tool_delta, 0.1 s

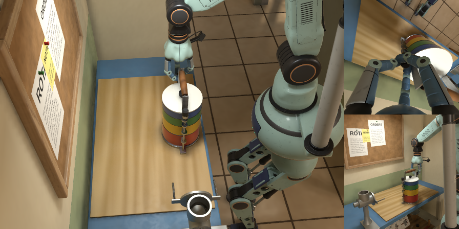R 19 873 912, 0 100 0, 8 0 -100, 9, tips 0 -7 141, 9 -10 138, -2 17 142. Base. Camera 1095, 0 76 65, 100 0 0

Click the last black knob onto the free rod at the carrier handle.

R500501498500500499524t500524482i468501478m527465464 B500500500
